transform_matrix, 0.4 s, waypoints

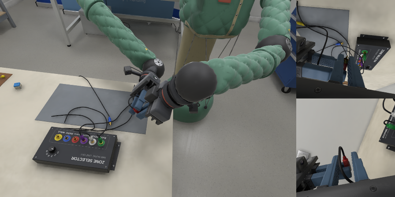R 787 -521 156, 94 -34 1, -18 -52 -84, 24. L 801 -502 149, -20 -54 -82, 94 -33 -1, 10. Camera 1093 -519 556, -65 7 -75, 5 100 5
right matrix: -0.287 -0.176 0.942 0.787 -0.786 -0.519 -0.337 -0.521 0.548 -0.836 0.010 0.156; gripper: 0.024
left matrix: 0.269 0.943 -0.196 0.801 0.775 -0.333 -0.537 -0.502 -0.571 -0.007 -0.821 0.149; gripper: 0.010

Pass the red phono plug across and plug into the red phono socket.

right matrix: -0.286 -0.177 0.942 0.788 -0.786 -0.519 -0.336 -0.521 0.548 -0.836 0.009 0.156; gripper: 0.000
left matrix: 0.269 0.943 -0.195 0.800 0.776 -0.332 -0.537 -0.502 -0.571 -0.007 -0.821 0.149; gripper: 0.000
